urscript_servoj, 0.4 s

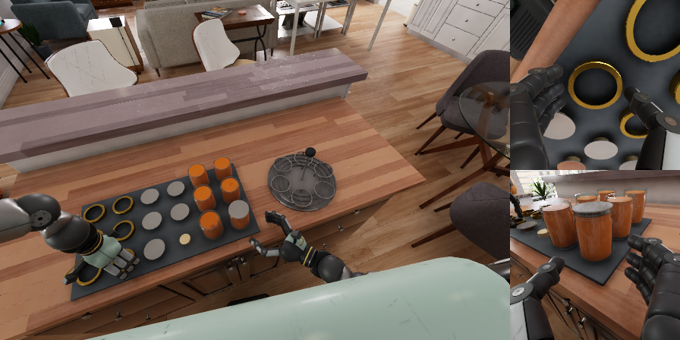R joints 1 54 -76 108 35 15 119, 370 -87 63, 70 70 -13, 71 -70 0, 77, tips 0 -48 145, 23 47 147, 0 46 147, -23 46 147. L joints 87 68 -124 115 -57 -16 0, 371 366 38, -1 1 -100, 68 73 0, 76, tips 0 46 145, 23 -47 147, 0 -47 147, -23 -47 147. Torso joints 927. Base. Camera 125 -14 735, 58 -12 -80, -19 -98 0
servoj([0.0115, 0.9464, -1.3316, 1.8881, 0.6095, 0.2590, 2.0827]) # right
rq_move(99) # right
set_thumb([0.000, -0.048, 0.145]) # right
set_index([0.023, 0.047, 0.147]) # right
set_middle([0.000, 0.046, 0.147]) # right
set_ring([-0.023, 0.046, 0.147]) # right
servoj([1.5174, 1.1824, -2.1665, 2.0123, -0.9891, -0.2806, 0.0078]) # left
rq_move(101) # left
set_thumb([0.000, 0.046, 0.145]) # left
set_index([0.023, -0.047, 0.147]) # left
set_middle([0.000, -0.047, 0.147]) # left
set_ring([-0.023, -0.047, 0.147]) # left
set_torso([0.927])
set_base([0.000, 0.000, 0.0000])

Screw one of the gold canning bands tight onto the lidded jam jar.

rq_move(98) # right
set_thumb([0.000, -0.049, 0.145]) # right
set_index([0.023, 0.047, 0.146]) # right
set_middle([0.000, 0.047, 0.146]) # right
set_ring([-0.023, 0.047, 0.146]) # right
servoj([1.4909, 1.1697, -2.1698, 1.9884, -0.9596, -0.2869, -0.0071]) # left
rq_move(145) # left
set_thumb([0.000, 0.041, 0.145]) # left
set_index([0.023, -0.038, 0.146]) # left
set_middle([0.000, -0.040, 0.147]) # left
set_ring([-0.023, -0.039, 0.146]) # left
set_base([0.000, 0.000, 0.0002])
